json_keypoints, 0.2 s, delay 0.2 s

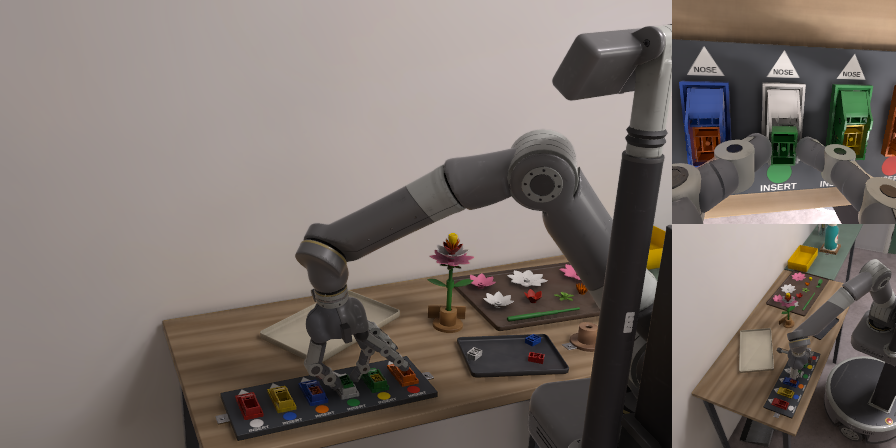R 293 484 50, 9 -15 -98, 14 -98 16, 18, tips 0 -22 175, 30 113 166, 0 20 178, -30 112 167. Camera -927 744 845, 91 -18 -36, -20 -98 0
{"arm": {"points": [282.6, 501.8, 168.1, 290.4, 502.5, 46.8, 295.9, 465.0, 53.1], "thumb": [0.0, -21.9, 175.4], "index": [30.3, 112.9, 165.8], "middle": [0.0, 19.8, 178.4], "ring": [-30.3, 111.8, 167.5]}}

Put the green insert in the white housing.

{"arm": {"points": [285.2, 496.8, 177.5, 289.7, 507.7, 54.2, 298.7, 447.9, 64.5], "thumb": [0.0, -33.2, 175.4], "index": [30.3, 121.0, 159.7], "middle": [0.0, 31.3, 178.2], "ring": [-30.3, 121.0, 160.6]}}
